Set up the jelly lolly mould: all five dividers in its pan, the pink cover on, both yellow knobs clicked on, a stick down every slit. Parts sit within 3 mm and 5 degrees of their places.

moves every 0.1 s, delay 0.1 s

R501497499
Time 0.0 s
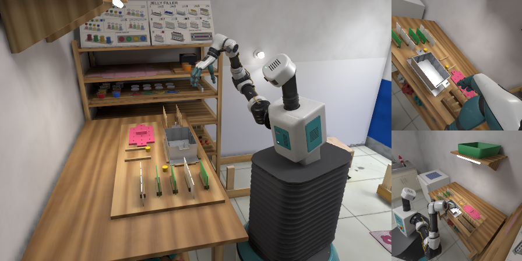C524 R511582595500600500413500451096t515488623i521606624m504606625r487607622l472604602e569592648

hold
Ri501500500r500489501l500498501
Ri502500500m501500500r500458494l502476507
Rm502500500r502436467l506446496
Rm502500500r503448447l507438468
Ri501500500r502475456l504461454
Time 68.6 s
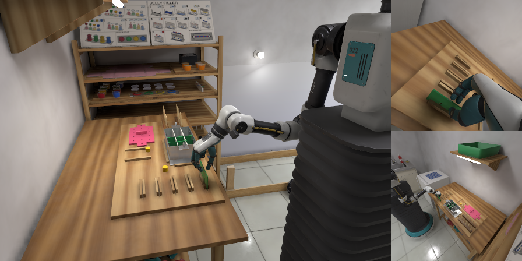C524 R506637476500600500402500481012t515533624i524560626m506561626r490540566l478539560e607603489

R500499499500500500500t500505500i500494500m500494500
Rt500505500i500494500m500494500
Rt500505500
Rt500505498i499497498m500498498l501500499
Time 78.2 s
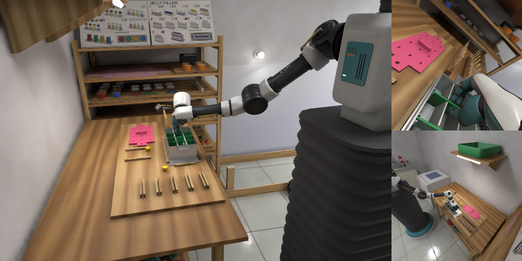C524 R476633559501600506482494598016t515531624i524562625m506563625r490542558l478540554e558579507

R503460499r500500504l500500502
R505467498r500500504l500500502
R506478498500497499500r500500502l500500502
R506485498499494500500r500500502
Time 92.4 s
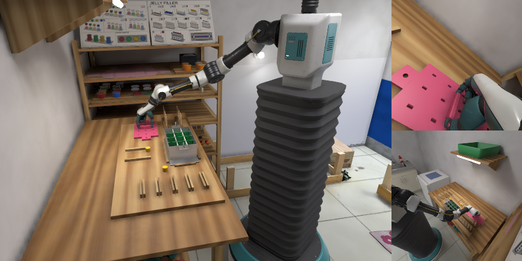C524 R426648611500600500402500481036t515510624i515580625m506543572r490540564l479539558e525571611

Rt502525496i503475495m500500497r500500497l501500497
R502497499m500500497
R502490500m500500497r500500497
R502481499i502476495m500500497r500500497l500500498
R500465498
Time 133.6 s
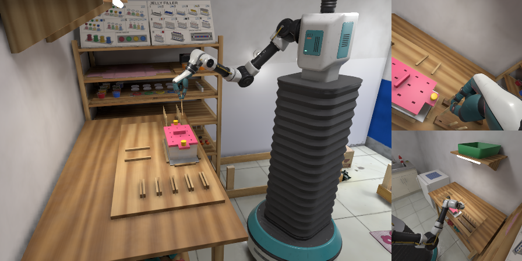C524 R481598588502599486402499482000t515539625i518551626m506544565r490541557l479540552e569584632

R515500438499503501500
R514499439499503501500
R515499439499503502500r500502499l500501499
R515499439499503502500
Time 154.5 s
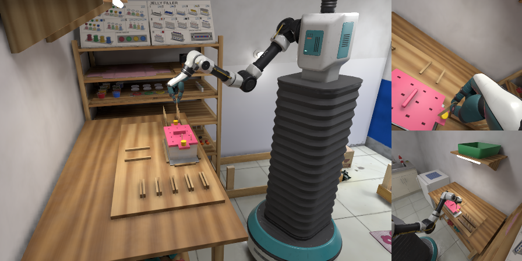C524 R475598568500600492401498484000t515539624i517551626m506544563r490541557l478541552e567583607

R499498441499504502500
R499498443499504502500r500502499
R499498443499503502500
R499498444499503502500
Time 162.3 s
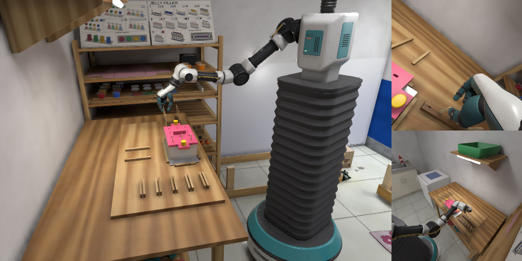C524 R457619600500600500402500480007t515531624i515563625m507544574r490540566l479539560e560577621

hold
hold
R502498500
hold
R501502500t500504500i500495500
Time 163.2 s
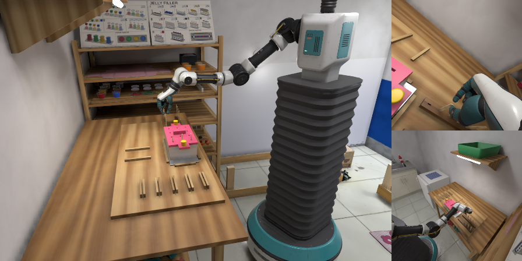C524 R457624601501600500402500480002t515534624i516559626m507544574r490540566l479539560e560577620

R502506499i501494500
Rt500503500i501495499
Rt500503500
Rt500502500
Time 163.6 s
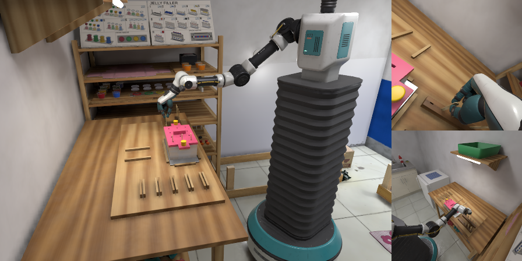C524 R457628601500600500402500481000t515537624i517553626m507544574r490540566l479539560e560578620

Rt500503499i500496499r500500499
R502493500t501507497i501491497m500500497r500500497l500500497
R502487500
R502477500t501508497i502491497m500500497r500500497
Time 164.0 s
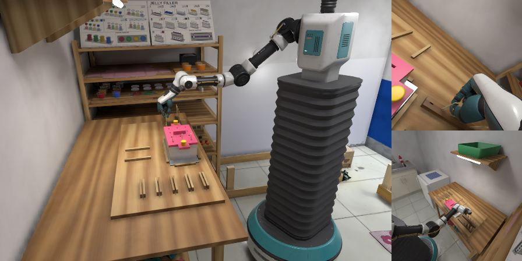C524 R457628601500600500402500481000t515538624i517552626m507544574r490540566l479539560e560578620

R502466499m500500497r500500497l501500498
R505458494t501508498m500500497r500500497l501501498
R510455484m500500497r500500497l501501498
R516458473m500500497r500500497l500500498
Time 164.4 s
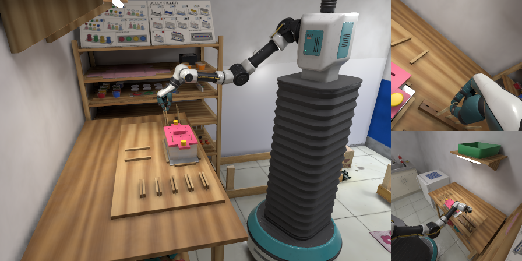C524 R458617601499600500402499481000t515538624i518550625m507544569r490540561l479540556e560577622

R521461464
R524467458m500500497r500501497l500500498
R526474455500501500500
R528482452499502500500m500500497l500501498
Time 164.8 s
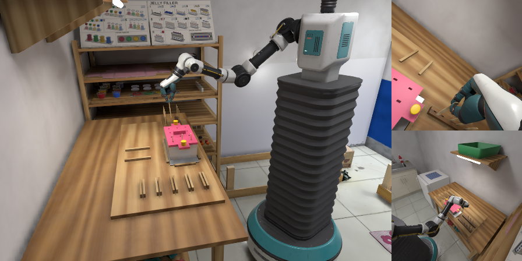C524 R464602588499600500402499481000t515538624i518551625m507544566r491540559l479540553e561579617

R529491451499503501500
R530496451499504502500i500492497m500501498r499501499l500501499
R530499450499504502500
R530498450499504502500
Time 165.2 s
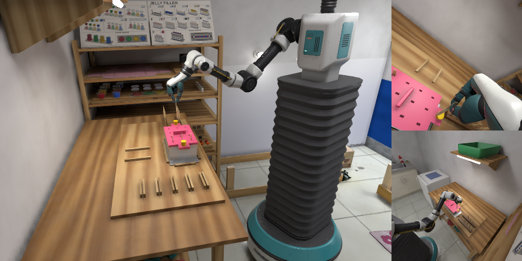C524 R475598569498600499401497485000t515538624i517551625m507544563r490541557l479541551e568583602

R529498450499504502500
R528499453499504502500
R524502459499504502500
R518505470499503501500
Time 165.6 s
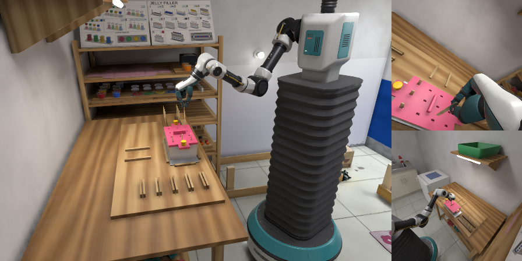C524 R486598550495600497401495490000t515538624i517551625m507545563r490542556l478541551e578585585

R512509482
R506509492
R503505498
hold
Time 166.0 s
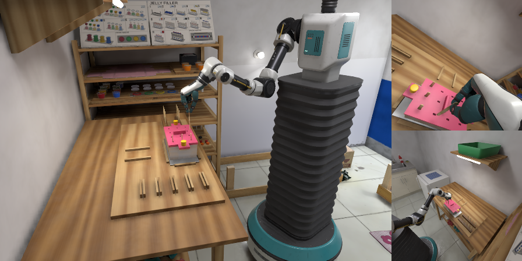C524 R491601541494600497400494493000t515538624i517551625m507545563r490542556l478541551e584585579

hold
hold
Rt502508497i501493497r500501499l501499501
hold
hold
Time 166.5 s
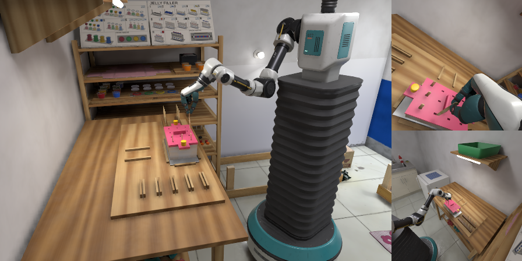C524 R491602542494600497400494493000t515538624i517551625m507545563r490542556l478541551e584586579

hold
hold
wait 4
R502500499499498505500
R503502499498496508500
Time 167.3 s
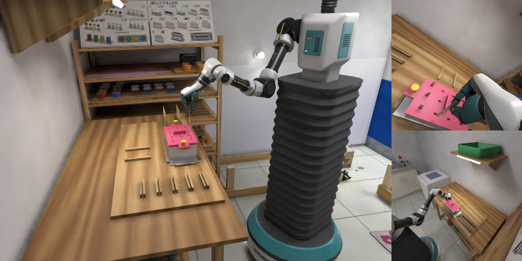C524 R491602542494600497400494493000t515539624i517551625m507545563r490543556l479540552e584586579

R503504499498497507500
R502504500
R501506500
R501507500
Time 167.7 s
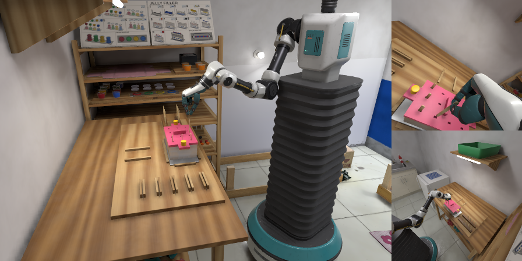C524 R491603541486599494402486490000t515539624i517551625m507545563r490543556l479540552e588588580

R501508500
R501509500
R501514500
R501519500
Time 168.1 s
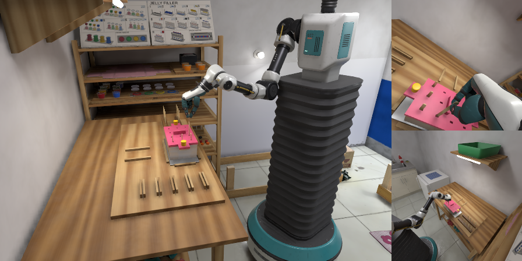C524 R491607541487599494401486490000t515539624i517551625m507545563r490543556l479540552e588589581

R502528500
R501532499
R501532499
R501526500
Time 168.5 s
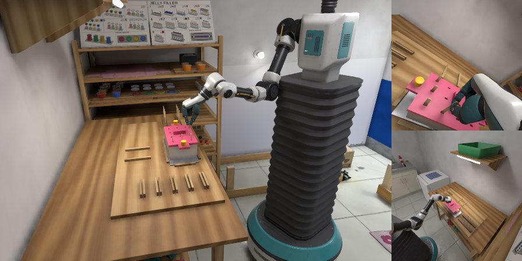C524 R491617541487599494401486490000t515539624i517551625m507545563r490543556l479540552e590591583

R502517500
R502510500
hold
hold
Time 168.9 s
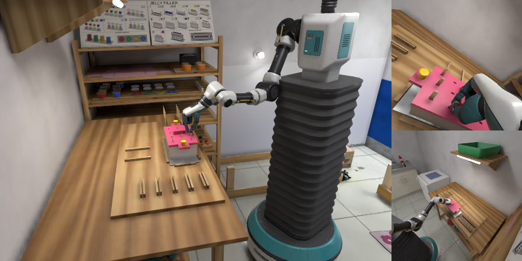C524 R491626541487599494401486490000t515539623i517551625m507545563r490543556l479540552e591592585

R501499500
hold
hold
Rt501504499i501496499l500500501
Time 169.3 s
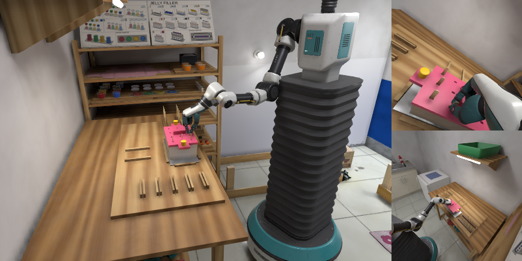C524 R490627541486599494401486490000t515539623i517551625m507545563r490543556l479540552e591592585

Rt500501500i500499500l500500501
Rt500498500i500502500l501500500
Rt500496500i499504500l500500499
R501498499t500491500i498514501m500499503r500499502l500500501
Rt500491500i498511499m500497504r500497503l500499504
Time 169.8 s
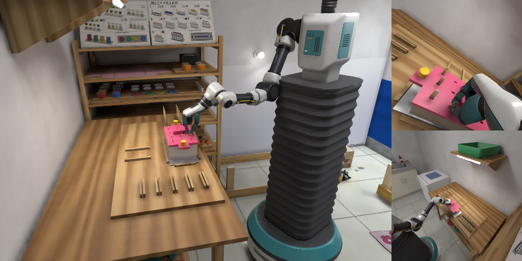C524 R491627541486599494401486490000t515537624i516553625m507545563r490543556l479540552e591592585

Rt500496500i499507499m500500505r500498506l500499503
Ri500501499m500500503r500499504l501498503
Rt500501501m500502505l501499503
Rm500500506r500500502
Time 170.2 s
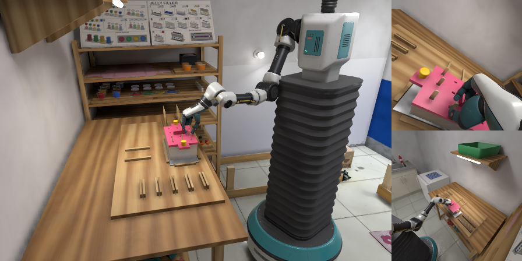C524 R490626541486599494401486490009t515529624i515563625m507543567r490540560l478539555e591592585

R501497500r500500502
R499496500m499499503r500500502l500500502
R497494499r500500502
R496493499r500500502
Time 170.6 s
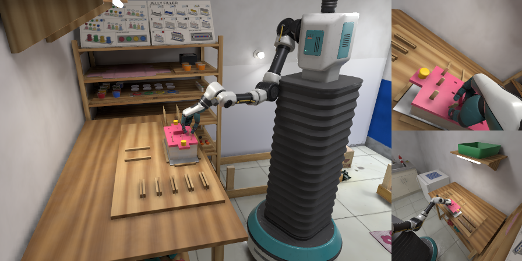C524 R490626541486599494401486490008t515530625i515563625m507544573r490540563l479538558e591592585

R497489499m500500501r500500502
R499484500
R499481507500499500500
R498482517
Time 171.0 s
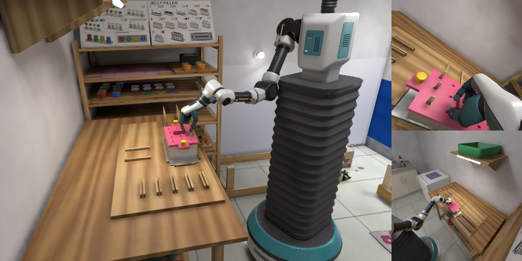C524 R489623541486599494402486490008t515530625i515563625m506543574r490540566l478538559e589591584

R495486533501499499500
R493492546501499497500
R490496556502498497500
R490498559502497497500
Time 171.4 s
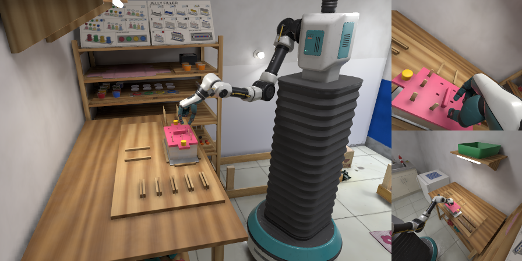C524 R486618552488599495401487489008t515530625i515563625m506543574r490540566l478538559e586593592

R490498560502497497500
R490498560501498496500
R490498559501498497500
R490498560502498497500
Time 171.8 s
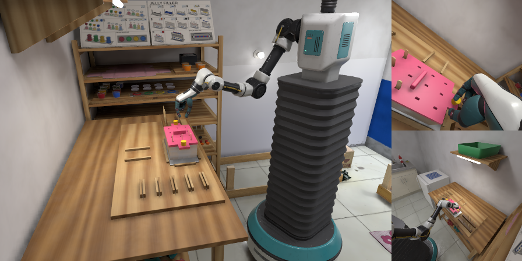C524 R483618573492600496401491485008t515530625i515563625m506543574r490540566l478538559e580593613

R490498559502498497500
R490497559502498497500
R491498554501498497500
R493499546501498497500
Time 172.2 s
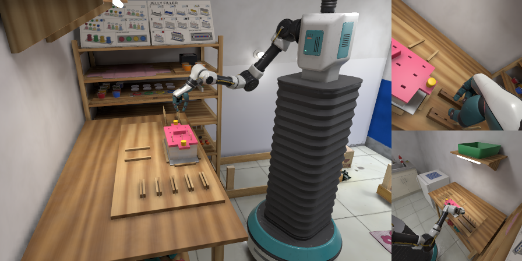C524 R478618599497600499402497482008t515530625i515563625m506543574r490540566l478538559e575588636

R495503534501499498500
R497507521
R499508510
R500504503
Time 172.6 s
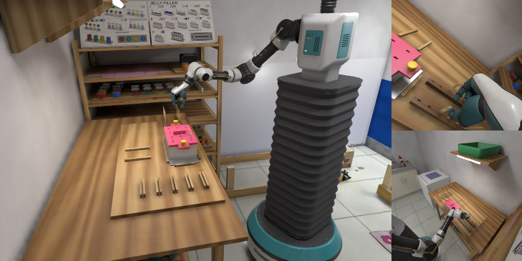C524 R475620614500600500402500480008t515530625i515563625m506543574r490540566l478538559e574581648

hold
hold
hold
R501505499t500506500i500497501
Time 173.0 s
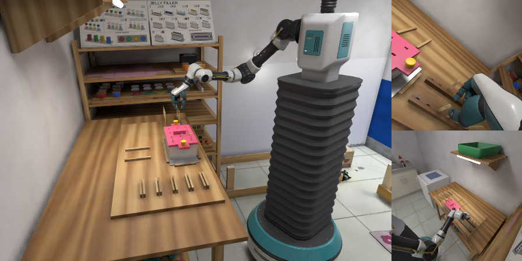C524 R475621615500600500402500480008t515530625i515563625m506543574r490540566l478538559e574581649

R501512499
R502517498t500506499i500495500
R501516498t500506500i501493500
R501510499t500505500i501493500
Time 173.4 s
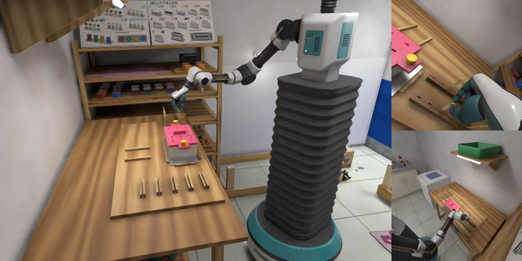C524 R475626614500600500402500480000t515536624i516559626m506543574r490540566l478538559e575583647

Rt500504500i501494500
Ri500495499
Rt500506498i501493498m500500499r500500499l501501500
Rt501510496i502490496m500500497r500500497l501501498
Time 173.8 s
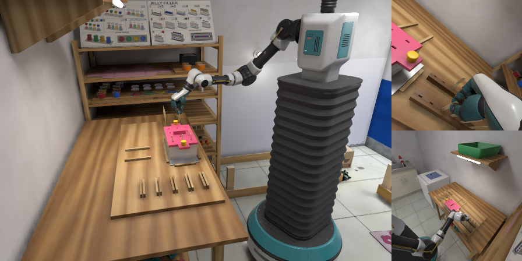C524 R475628614500600500402500480000t515539625i516554626m506543574r490540566l478538559e575584646

R502497499
R501491499t501510497i502490497m500500497r500500497l501500497
R501482499m500500497r500500497
R501469499m500500497l500500498
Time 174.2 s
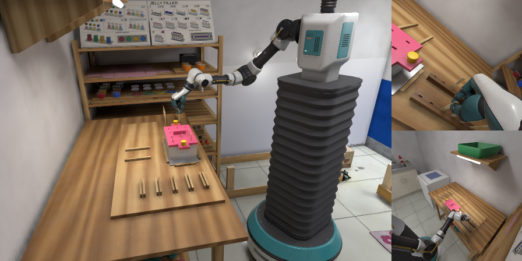C524 R475627614500600500402500480000t515541624i517553626m506543571r490540563l479539557e575584646

R501460496m500500497r500500497l500500498
R502457484
R503460469i500492497m500500497r500501497l500501498
R504464455
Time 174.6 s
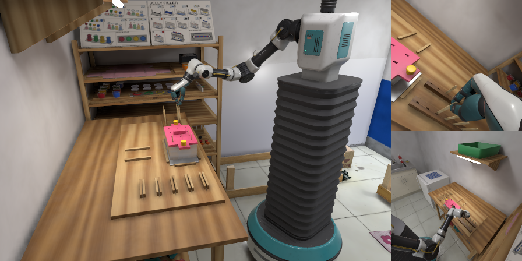C524 R475615612499600500402499480000t515540625i517552626m506543568r490540560l479539554e573580648

R504468448t502510497i501492497m500500497r500501498l500501498
R504473444
R505476442500501500500i501494498m500501498r499501498l500501498
R505484443500502501500
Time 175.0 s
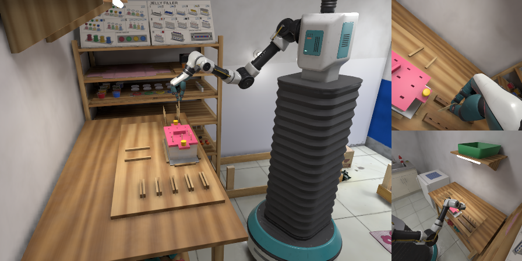C524 R477601591500600500402500480000t515539625i517550625m506543565r490541557l479541552e568584629

R506490441499504502500
R506496440499504502500m500501499r500502499
R506497440499504502500
R506498440499504503500
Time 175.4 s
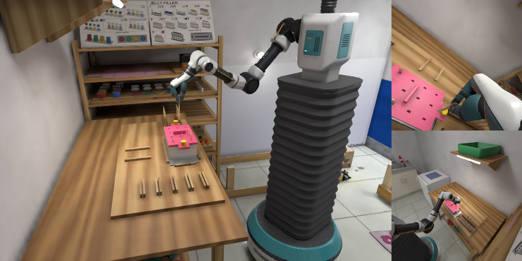C524 R478598568498600499401498485000t515539625i517551625m506545563r490543556l478541551e569585604

R506498441498505503500
R506500446498505503500
R505502454499504502500
R504507470
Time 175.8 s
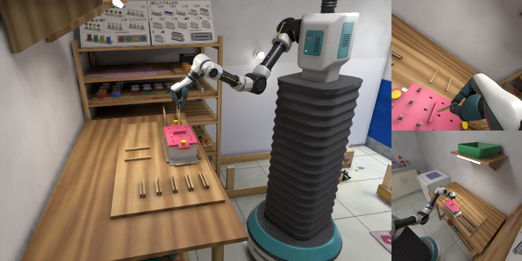C524 R480598546495600497401494491000t515539625i517551625m506545563r490543556l478541551e573581583

R503510483499501501500
R502508494t503512496i501495498
hold
hold
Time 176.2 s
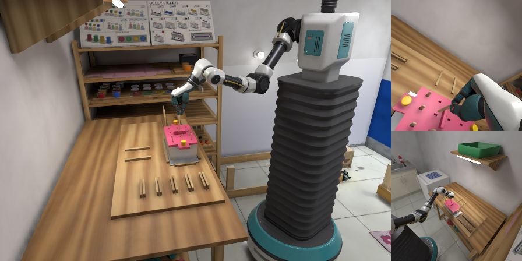C524 R480602539494600496400493493000t515539625i517551625m506545563r490543556l478541551e576580578

hold
Rl501500501
Rt502509497i501496499
hold
hold
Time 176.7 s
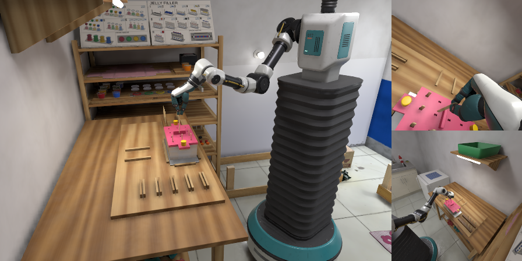C524 R480602539494600496400493493000t515539625i517552626m506545563r490543556l479541551e576580578

Rt501508498i500494498
Rt501507498
hold
hold
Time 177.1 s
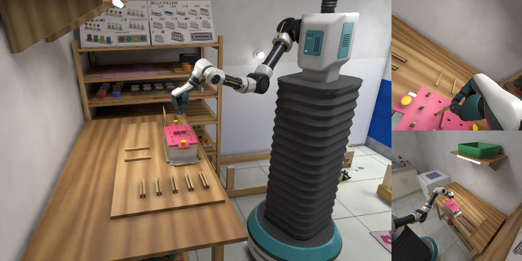C524 R480602539494600496400493493000t515540625i516553626m506545563r490543556l479541551e576580578

hold
R502501500499500502500
R503504501498500503500
R504507500
R502507500
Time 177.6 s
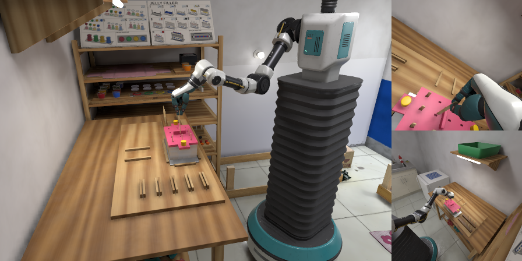C524 R480603539492600495401491493000t515540625i516553626m506545563r490543556l479541551e577581579

R501509499
R501511500
R502515500
R501520500
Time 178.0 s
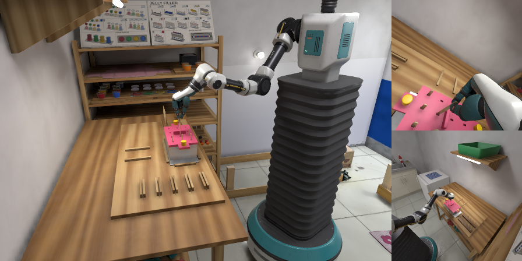C524 R481607539491599494401491493000t515540625i516553626m506545563r490543556l479541551e578582580

R501527500
R501532500
R502532500
R501526500
